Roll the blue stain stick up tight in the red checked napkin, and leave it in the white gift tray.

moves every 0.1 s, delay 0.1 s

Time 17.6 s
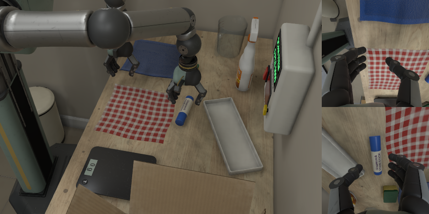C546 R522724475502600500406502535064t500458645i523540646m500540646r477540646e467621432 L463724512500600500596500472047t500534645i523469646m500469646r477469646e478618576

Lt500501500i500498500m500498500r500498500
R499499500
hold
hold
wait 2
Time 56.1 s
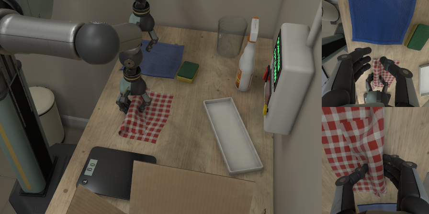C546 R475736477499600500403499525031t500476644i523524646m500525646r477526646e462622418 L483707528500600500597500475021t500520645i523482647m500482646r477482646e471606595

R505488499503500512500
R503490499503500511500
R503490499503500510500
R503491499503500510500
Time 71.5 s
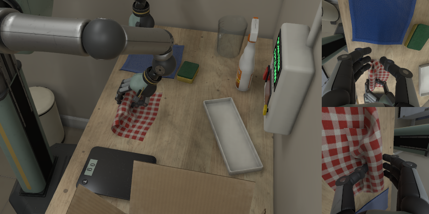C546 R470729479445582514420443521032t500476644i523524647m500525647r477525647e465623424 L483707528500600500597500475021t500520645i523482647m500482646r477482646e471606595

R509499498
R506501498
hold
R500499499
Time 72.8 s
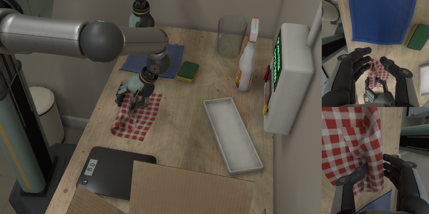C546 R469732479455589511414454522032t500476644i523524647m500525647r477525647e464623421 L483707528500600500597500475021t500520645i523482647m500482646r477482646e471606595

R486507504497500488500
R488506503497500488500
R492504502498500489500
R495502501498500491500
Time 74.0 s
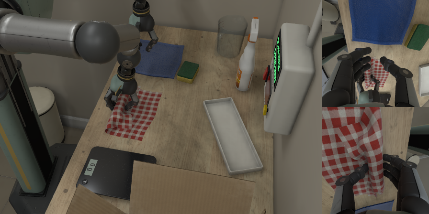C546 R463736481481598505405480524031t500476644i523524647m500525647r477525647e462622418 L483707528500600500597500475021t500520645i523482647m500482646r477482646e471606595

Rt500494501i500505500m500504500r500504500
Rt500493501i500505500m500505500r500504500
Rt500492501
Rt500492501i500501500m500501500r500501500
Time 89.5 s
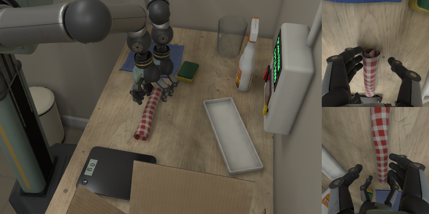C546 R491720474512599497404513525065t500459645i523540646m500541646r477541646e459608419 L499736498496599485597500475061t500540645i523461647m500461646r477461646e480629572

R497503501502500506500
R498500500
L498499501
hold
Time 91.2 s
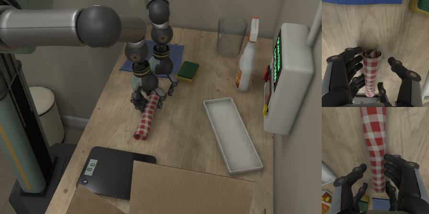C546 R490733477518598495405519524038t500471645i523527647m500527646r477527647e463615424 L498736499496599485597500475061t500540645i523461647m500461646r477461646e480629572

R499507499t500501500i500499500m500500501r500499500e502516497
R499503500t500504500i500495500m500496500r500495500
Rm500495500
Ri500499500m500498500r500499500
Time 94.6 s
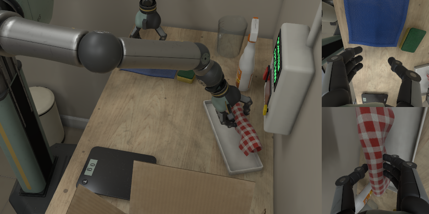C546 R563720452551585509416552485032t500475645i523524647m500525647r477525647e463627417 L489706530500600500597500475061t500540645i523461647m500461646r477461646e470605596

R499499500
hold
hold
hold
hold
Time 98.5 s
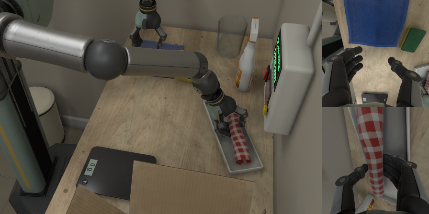C546 R561733452548588500412548501032t500475645i523525647m500525647r477525647e465636422 L489706530500600500597501475061t500540645i523461647m500461646r477461646e470605596

R497502500500502515500
R497505498499502513500
R497504499499501511500e505526561
R497502502500500507500e501521544
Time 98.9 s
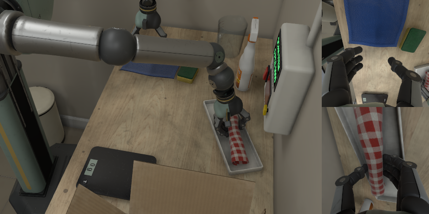C546 R561734451527596499404527504032t500475645i523524647m500524647r477525647e470640441 L488706530500600500597500475061t500540645i523461647m500461646r477461646e470605596

R497501502t500528488i500485495m500484495r500485495e499513520
Re498507506
hold
Rr500484495
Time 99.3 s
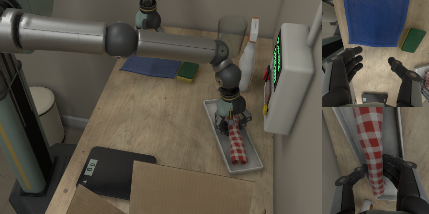C546 R561734452520598499402520504032t500474644i523524646m500524647r477525647e471645452 L489706531500600500597501475061t500540645i523461647m500461646r477461646e470605596

hold
Rt500529488
R496502499
R495502499t500523491i500489497m500488497r500488497
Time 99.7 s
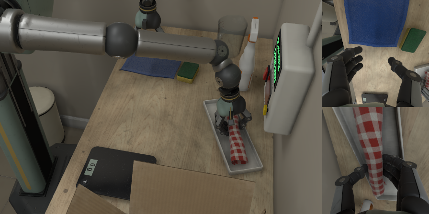C546 R561734452520598499402520504032t500474645i523524646m500524647r477525647e471645452 L488706531500600500597500475061t500540645i523461647m500461646r477461646e470605596

R493501499t500508497i500499499m500499499r500499499
R494500499t500492500i500510500m500509500r500509500
R496499499t500488500i500512500m500512500r500511500
R497498500t500485501i500513500m500512500r500512500
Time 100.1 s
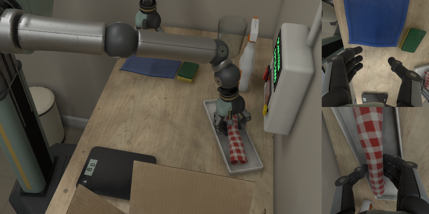C546 R560734452520598499402520504034t500475644i523526646m500526647r477527647e471643450 L489706530500600500597500475061t500540645i523461647m500461646r477461646e470605596

R497496499t500490501i500507500m500507500r500506500
R497493499t500496500i500502500m500502500e499502504
R497491499e499500503
R496487500e499495500
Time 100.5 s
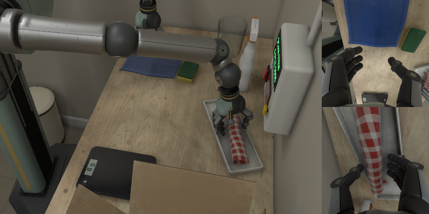C546 R561733452520598499402520504057t500462645i523537646m500536647r477536647e471643450 L489706531500600500597500475061t500540645i523461647m500461646r477461646e470605596

R496482499
R493475499
R489467500
R479466499
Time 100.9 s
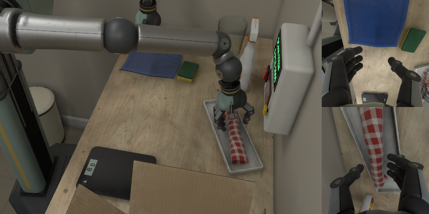C546 R560726452521598499402521504057t500462645i523536646m500536647r477536647e471637447 L489706531499600500597501475061t500540645i523461647m500461646r477461646e470605596

R468470500
R460476501
R456482502
R454485502
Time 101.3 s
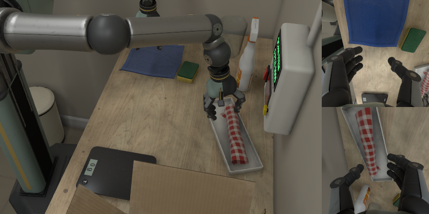C546 R549712452521598499402521504057t500462645i523536646m500536647r477536647e466622426 L488706530499600500597501475061t500540645i523461647m500461646r477461646e470605596

R454485503
R466489503
R484495502
hold
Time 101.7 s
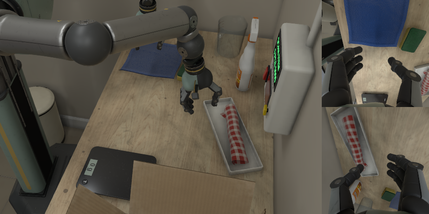C546 R531706453522598499402522504057t500462645i523536646m500536647r477536647e458617411 L488706530500600500597500475061t500540645i523461647m500461646r477461646e470605596

hold
hold
hold
hold
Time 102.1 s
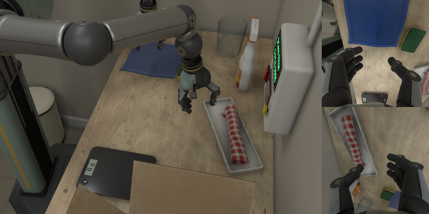C546 R531706453521598499402521504057t500462645i523536646m500536647r477536647e458617411 L489706530499600500597501475061t500540645i523461647m500461646r477461646e470605596

R497499500
hold
hold
hold
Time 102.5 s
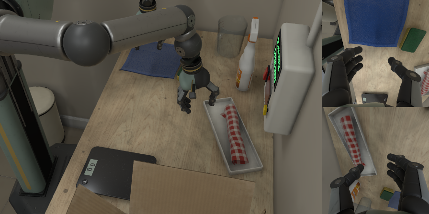C546 R530706453521598499402521504057t500462645i523536646m500536647r477536647e457617411 L488706530500600500597500475061t500540645i523461647m500461646r477461646e470605596

hold
hold
hold
hold
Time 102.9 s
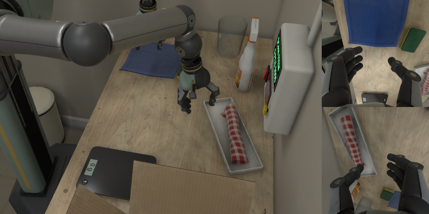C546 R530706453521598499402521504057t500462645i523536646m500536647r477536647e457617411 L489706530500600500597501475061t500540645i523461647m500461646r477461646e470605596

hold
hold
hold
hold
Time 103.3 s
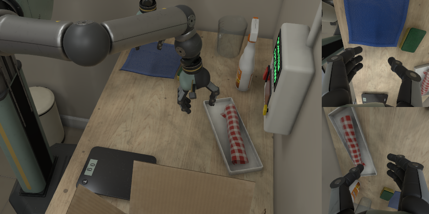C546 R530706453521598499402521504057t500462645i523536646m500536647r477536647e457617411 L489706530500600500597500475061t500540645i523461647m500461646r477461646e470605596

done
